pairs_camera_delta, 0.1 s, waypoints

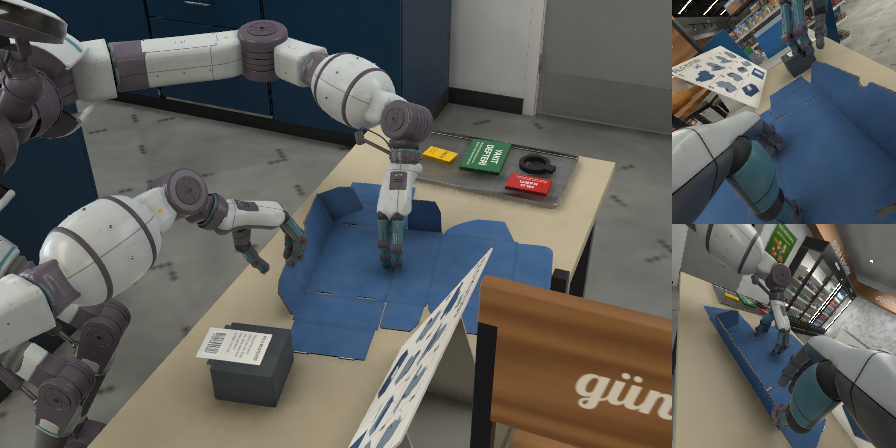R -113 66 1623, 25 76 60, 92 -37 9, 30, tips 21 33 153, 30 83 155, 6 83 155. L 118 41 1795, 5 83 56, 14 -56 81, 90, tips 21 -2 153, 30 -113 155, 6 -112 154. Base. Camera 1084, -4 -82 -57

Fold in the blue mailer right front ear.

R: position x=+12 y=+37 z=+21 rotation rx=-0.2 ry=-0.5 rz=+0.1 grip=-1 thumb thumb_x=+0 thumb_y=+0 thumb_z=+0 index index_x=+0 index_y=+0 index_z=+0 middle middle_x=+0 middle_y=+0 middle_z=-1 | L: position x=+0 y=+17 z=+13 rotation rx=+0.8 ry=-0.2 rz=+0.9 grip=-2 thumb thumb_x=+1 thumb_y=-5 thumb_z=+1 index index_x=+0 index_y=+0 index_z=+0 middle middle_x=+0 middle_y=-7 middle_z=+2 | base forward=+0 left=+0 turn_left=+0.0
